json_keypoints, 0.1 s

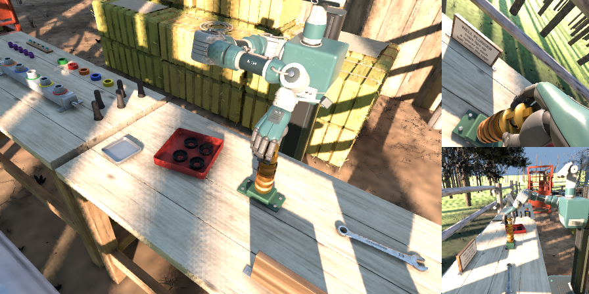R 520 98 184, 0 0 -100, 100 -1 0, 40, tips 15 20 124, 22 75 125, 3 75 125, -12 69 122, -27 72 109. Base. Camera 1125 300 731, -65 -40 -65, -56 83 5
{"arm": {"points": [520.5, 98.1, 304.2, 490.0, 98.3, 184.3, 550.3, 98.0, 184.2], "thumb": [14.6, 19.6, 124.3], "index": [22.3, 74.6, 125.1], "middle": [3.3, 75.2, 125.1], "ring": [-12.1, 69.4, 121.6], "little": [-27.4, 71.6, 109.3]}, "base": [0.0, 0.0, 0.000]}

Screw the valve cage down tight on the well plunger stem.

{"arm": {"points": [521.4, 98.3, 302.8, 501.4, 110.3, 182.9, 540.7, 86.9, 182.7], "thumb": [16.3, 36.5, 120.3], "index": [20.3, 65.5, 123.3], "middle": [3.8, 70.6, 123.7], "ring": [-12.1, 70.2, 121.7], "little": [-27.0, 72.2, 109.2]}}
